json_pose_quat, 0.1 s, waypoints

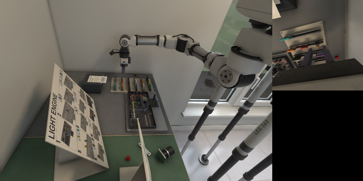R 703 -408 877, 0 0 -100, 0 -100 0, 35. Base. Camera 751 476 1389, -14 -79 -60, -99 10 10
{"arm": {"position": [0.703, -0.408, 0.877], "rotation": [0.002, -1.000, 0.002, -0.002], "gripper": 0.035}, "base": [0.000, 0.000, 0.000]}

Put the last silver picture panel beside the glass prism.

{"arm": {"position": [0.703, -0.408, 0.876], "rotation": [0.000, -1.000, 0.001, -0.004]}, "base": [0.000, 0.000, 0.001]}
